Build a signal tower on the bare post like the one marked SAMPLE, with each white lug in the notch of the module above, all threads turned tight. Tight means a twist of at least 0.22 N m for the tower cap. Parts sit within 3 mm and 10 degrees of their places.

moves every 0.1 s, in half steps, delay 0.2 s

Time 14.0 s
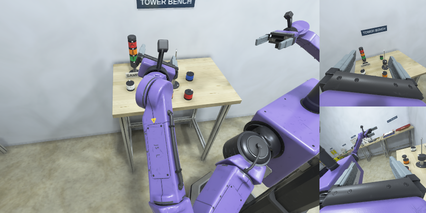C546 R620583427415507448451525583094e730617415 L500571376502507600594534496094e518614254

hold
B500500502
B500500509
B500500518
B500500528
L499500497 B500500536
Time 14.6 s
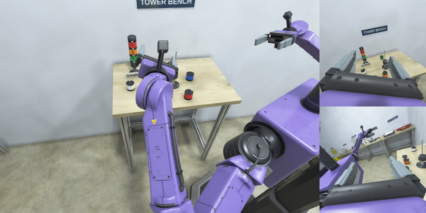C546 R618583427416507447450525583094e729617415 L499571374500507600594534497094e519614253

R498500499 L499500497 B500500544
R498500499 L499500497 B500500552
B500500559
L499500497 B500500565
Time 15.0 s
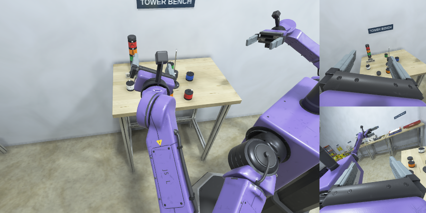C546 R607583425422507438441525577094e720617425 L495571359489507599594534508094e527614243

B500500570
B500500576
B500500580
R498500499 L501500498 B500500582
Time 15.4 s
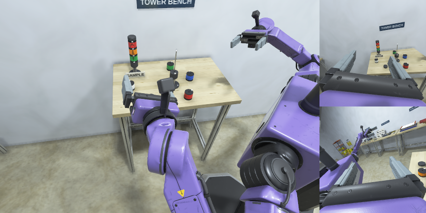C546 R589583419436507424427525564094e700617441 L491571333470507595590534526094e544614226

B500500584
B500500586
B500500586
B500500584
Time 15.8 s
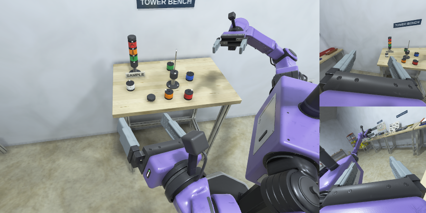C546 R568584408456507411414525544094e672616455 L494571300448507585582534547094e571614209

B500500582
B500500580
B500500576
B500500571
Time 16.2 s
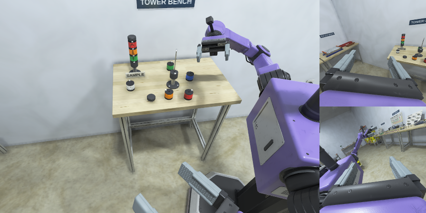C546 R550584391479507403406525522094e639616462 L505571269429507570568534565094e602614199

B500500565
R502500501 B500500558
L499500502 B500500551
B500500544
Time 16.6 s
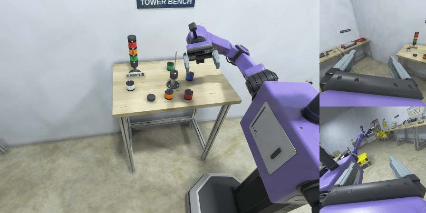C546 R538584372501507400403525501094e605616461 L521571243415507553552534578094e634614197

B500500536
R501500503 L499500502 B500500527
B500500518
L498498504
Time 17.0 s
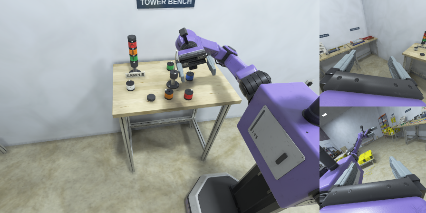C546 R534584363511507401404525491094e593617459 L530571233410507544543534583094e646614199

B502500499
B505500488
R497500501 B510500477
R497500503 L495502502 B515500465
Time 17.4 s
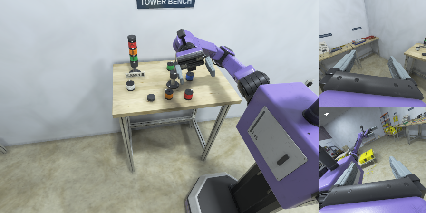C546 R533583362513507401404525489094e589617458 L531570232410507542542534584094e650614199

B520499456
B524499447
L497500503 B528498439
B531498433
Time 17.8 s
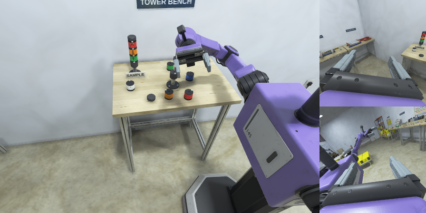C546 R531583371502507400403525500094e595617460 L514571242415507552551534579094e632614197

R499500502 L497500503 B534498427
B536498423
B538497418
B538497416
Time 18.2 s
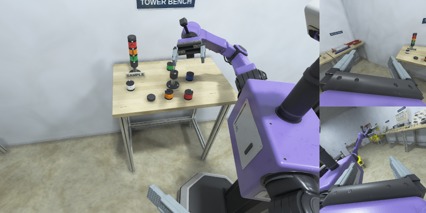C546 R528583388482507402405525519094e608617463 L486571265427507568565534568094e595613197

B538497417
B538497420
B537497422
B534497426
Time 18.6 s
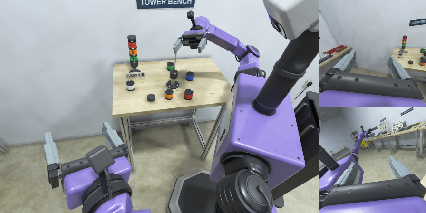C546 R529583410459507409413525541094e625617462 L459571301445507583580534550094e548613208

B531498432
B529498440
L503498497 B525498447
R501500498 B521499455
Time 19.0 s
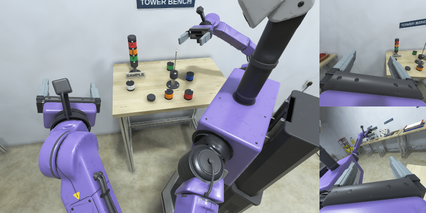C546 R535583428441507420423526559094e640617459 L443571336464507593588534532094e509613227

B516499466
L502498494 B511499476
B506499485
R500498496 L501498492
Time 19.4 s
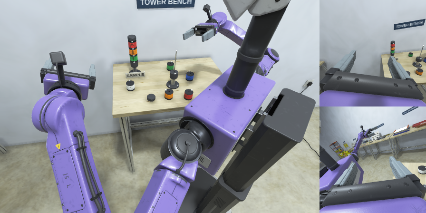C546 R539584438431507428431526568094e648617455 L437571358476507597592534521094e488613243

hold
hold
L500500500
hold
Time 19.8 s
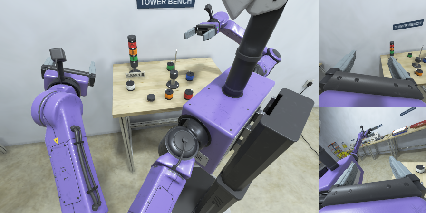C546 R540583439430507429432525569094e650617454 L436571360477507597592534519094e484614246

hold
hold
hold
R496514515505504498482 B500500500
R490532535509510495500
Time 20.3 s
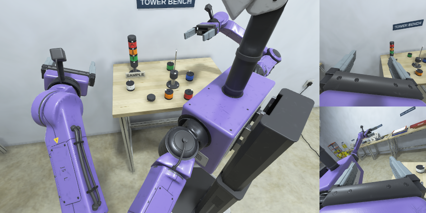C546 R540583439430507429432525569094e650617454 L436571360477507597592534519094e484614247

R480556561517518490500
R472576581524526484500
R465596602531532478500
R461610616533536473500
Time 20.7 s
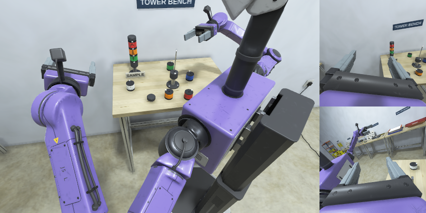C546 R538590446425515435439523576076e650617454 L437571360477507597592534519094e484614247

R462618625533538468500
R467620629534540467500
R471620633532540466500
R476620633529538467500
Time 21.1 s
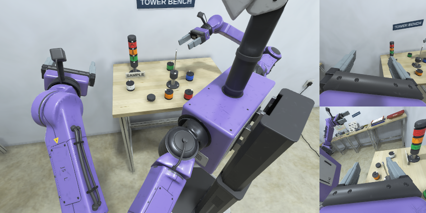C546 R532606462419534452455517588076e649615455 L436571360477507597592534519094e484614247

R480618633526538465500
R483620632523538466500
R485620631519538465500
R488622625518536464500
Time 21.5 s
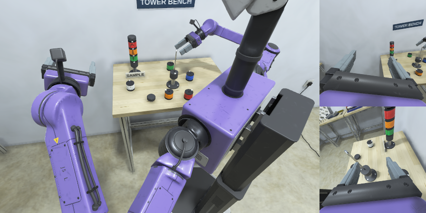C546 R528624483420554475476510597076e646611458 L437571360477507597592534519094e484614247

R489616608514534467500
R486608588513530471500
R486586559510524476500
R488562534508518482500
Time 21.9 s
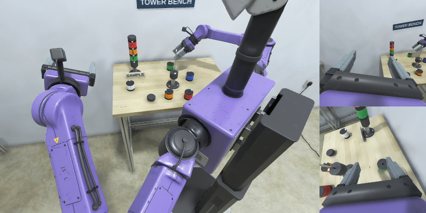C546 R526643502428570494496504600076e639604463 L436571360477507597592534519094e484614246

R491536516
hold
R498506504501502498500
hold
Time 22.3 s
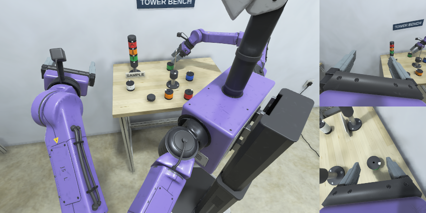C546 R524653508435576503505500600076e633600466 L436571360477507597592534519094e484614247

R500500500
hold
R500502500
R496514500
R489530500
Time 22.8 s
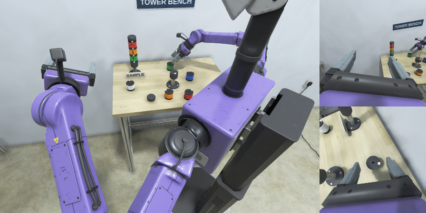C546 R524654508436576504506500600076e633600466 L436571360477507597592534519094e484614247

R482548501
R476558501
R474562500
R476556501
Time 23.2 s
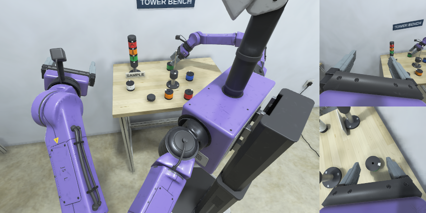C546 R522658508436577504506500600076e631600467 L437571360477507597592534519094e484614247

R482544501
R488530502
R493518501
hold
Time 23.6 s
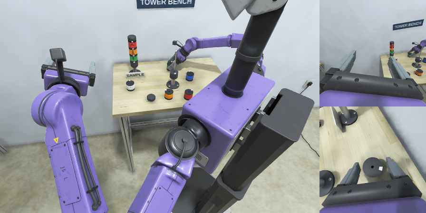C546 R519667508436577504506500600076e626600469 L436571360477507597592534519094e484614247

hold
hold
hold
R500500500500500500460
R500500500500500500460
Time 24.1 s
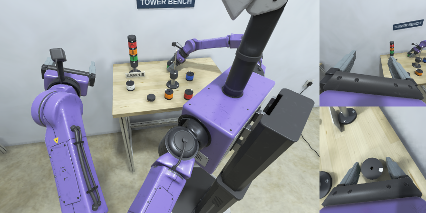C546 R518669508436576504506500600076e624600470 L436571360477507597592534519094e484614247

R500500500500500500463
hold
R502490501500502500500
R504472502500506500500
R505444504500514500500
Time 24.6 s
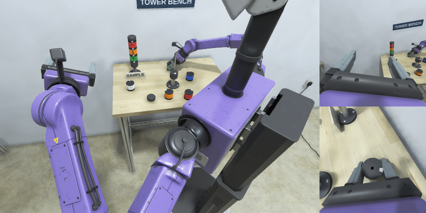C546 R518668508436576504506500600050e624600470 L436571360477507597592534519094e484614247

R510416507500524500500
R518390508500538500500
R527368509500554500500
R533356510500566500500
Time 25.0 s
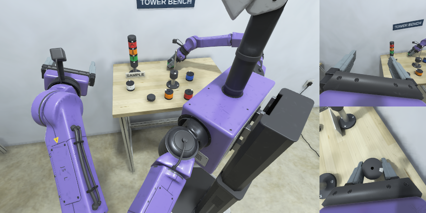C546 R519662509436576508512500599050e627599469 L436571360477507597592534519094e484614247

R535360504500574500500
R533372499500578500500
R530386491502582501500e497464492
R524396484502582501500
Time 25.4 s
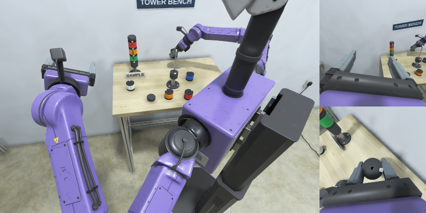C546 R523641510441577527542500591050e634596465 L437571360477507597592534519094e484614247

R519406476502582501500
R512414468500582500500
R506424461500582500500
R498432454501582498500
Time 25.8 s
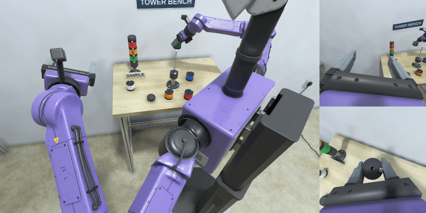C546 R528623507461576551580500561050e631586463 L437571360477507597592534519094e484614247

R493438445501582498500
R485444437501582498500
R478448430500582500500
R472454423500580500500
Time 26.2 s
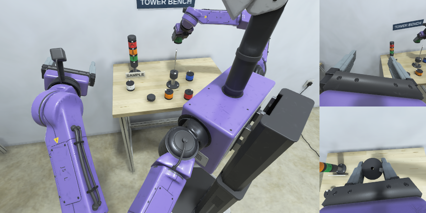C546 R528613502483577562597500526050e621573461 L436571360477507597592534519094e484614247

R465462418500580500500
R461466414500580500500
R454472409500580500500
R451480405500580500500
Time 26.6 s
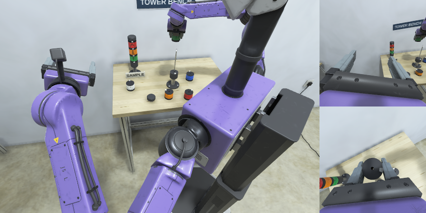C546 R525605490512577563598500482050e602559454 L436571360477507597592534519094e484614247

R448486402500580500500
R451496407500574500500
R456502416500568500500
R467510436500556500500
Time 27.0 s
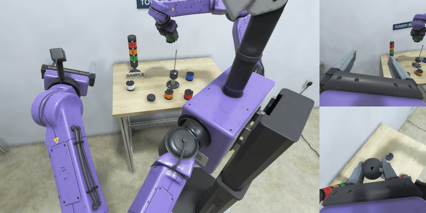C546 R517602476538576552581500441050e580553444 L436571360477507597592534519094e484613247

R478510456500540500500
R489510474500526500500e469506476
hold
hold
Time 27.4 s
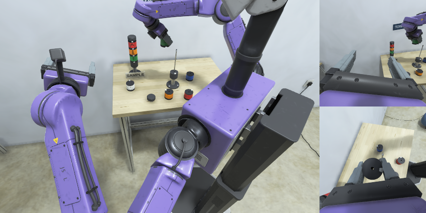C546 R511602464553576537557500418050e565555435 L436571360477507597592534519094e484614247

hold
hold
hold
R519500502
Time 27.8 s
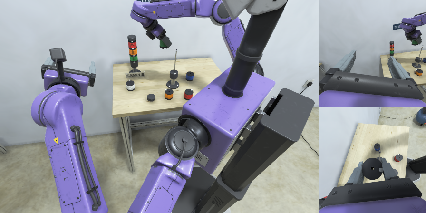C546 R511603463555576534552500415050e563555433 L436571360477507597592534519094e484613246

R541500505
R567500507
R579500508
R577504507
R565506506500502500500
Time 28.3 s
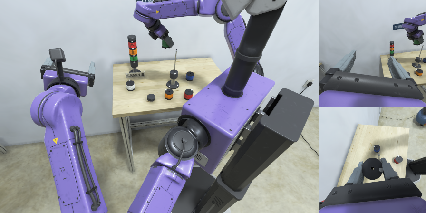C546 R515603463555576534552500415050e568553436 L436571360477507597592534519094e484614246

R544510504500502500500
R523512501
R510514502
R502514501
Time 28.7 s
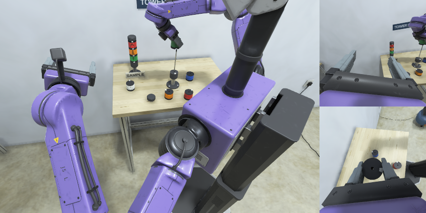C546 R526604464555576534552500415050e579551440 L437571360477507597592534519094e484614247

R500514500
R500514500
R501516498
R500516500
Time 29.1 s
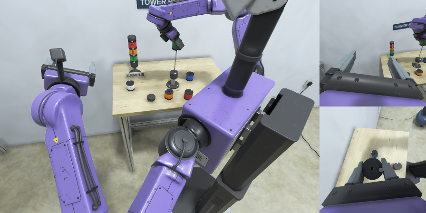C546 R527606465555576534552500414050e580552442 L436571360477507597592534519094e484613246

hold
R500506500
hold
hold
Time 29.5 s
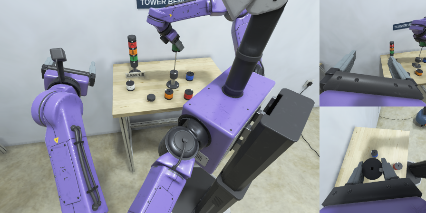C546 R528609465555576534552500414050e580553443 L437571360477507597592534519094e484613247

hold
R500514500
R500532500
R500560500
R500580500
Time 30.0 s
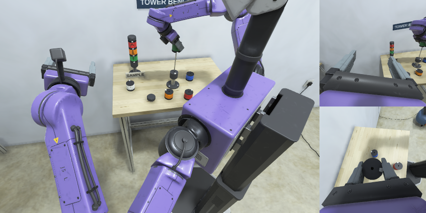C546 R528609465555576533552500414050e580553444 L436571360477507597592534519094e484613246

R500594500
R500598500
R498600499
R498598499
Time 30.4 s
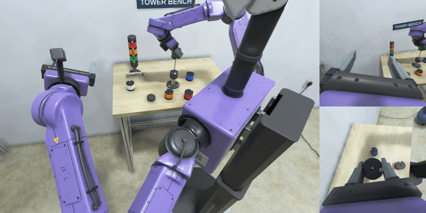C546 R528620465555576533552500414050e579558449 L437571360477507597592534519094e484613246

R498586499
R498570499
R498550499
R500534500
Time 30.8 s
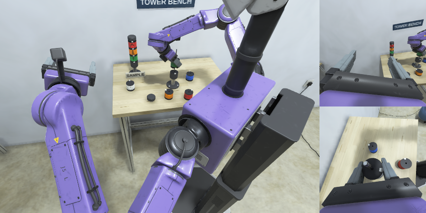C546 R528635465555576534552500414050e576567456 L437571360477507597592534519094e484613247

R500524500
R500516500
hold
hold
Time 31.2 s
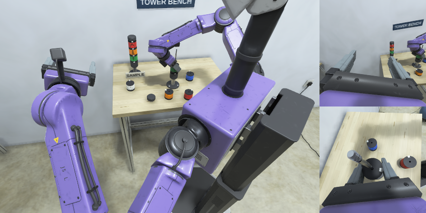C546 R528642465555576533552500414050e575571458 L437571360477507597592534519094e484613247

R498502499
hold
hold
hold
R500500500
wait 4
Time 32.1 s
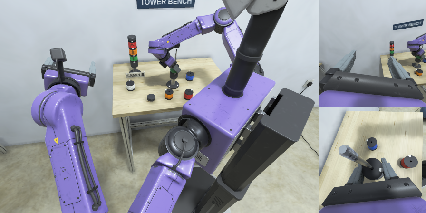C546 R528643465555576534552500414050e575572459 L436571360477507597592534519094e484614246

hold
hold
hold
R500500500500500500526
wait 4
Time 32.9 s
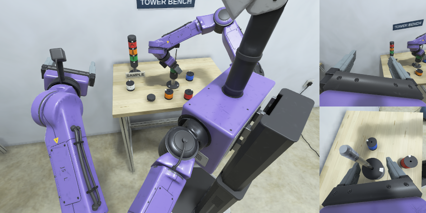C546 R528643465555576534552500414076e575572459 L436571360477507597592534519094e484613246

R490500493500498500500
R474500485500496500500
R451502466500488500500
R431504449501478498500
R426512434501464498500
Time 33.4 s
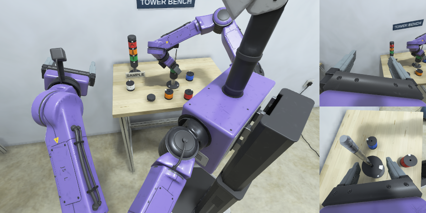C546 R526643463555576534553500415076e574572458 L437571360477507597592534519094e484613246

R432520421501450498500
R452528408500438500500
R476532398499432502500
R499534395494436504500
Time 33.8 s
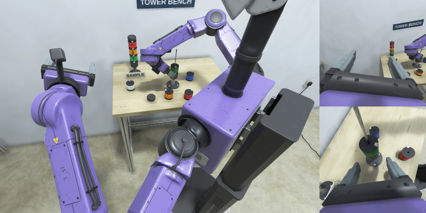C546 R514645453548576545569500427076e564572453 L436571360477507597592534519094e484613246

R515532398491444505500
R521528415489458506500
R519524441491470505500
R512516466492482503500
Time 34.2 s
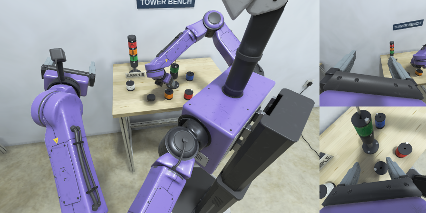C546 R514651437529577556589500454076e560573451 L436571360477507597592534519094e484613247

R507510483
hold
hold
hold
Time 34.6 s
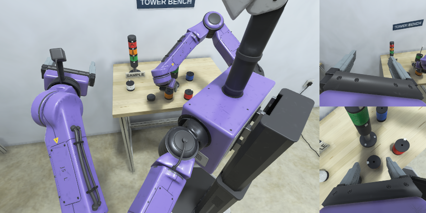C546 R516653431521580556593500464076e560574452 L436571360477507597592534519094e484613247

R502502501
R504514506
R505528513
R509548519
R509562524
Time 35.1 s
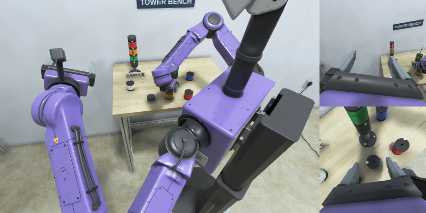C546 R516654431521580556593500464076e560575452 L436571360477507597592534519094e484613246

R511564526
R510560522
R508546517
R504532510
